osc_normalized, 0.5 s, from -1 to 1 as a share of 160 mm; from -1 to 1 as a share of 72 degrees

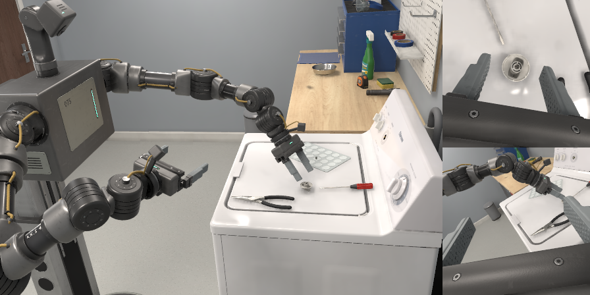R 529 -237 305, 32 94 -7, 92 -33 -21, 110. L 800 142 61, 55 -29 -79, -47 -88 0, 62. Camera 855 -1113 775, -23 87 -43, 97 21 -9

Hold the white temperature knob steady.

[0.000, 0.000, 0.000, 0.000, 0.000, 0.000, -1.00, 0.052, -0.041, -0.168, 0.000, 0.000, 0.009, -0.06]
